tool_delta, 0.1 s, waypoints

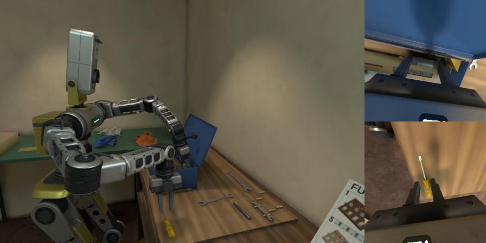R -50 479 683, 5 99 -13, 94 0 34, 27. L 29 452 982, 24 97 8, 30 0 -95, 64. Base. Camera 549, 0 22 98, 100 -2 0

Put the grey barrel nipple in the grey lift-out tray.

R500500499500500500500 L497500510499500499490
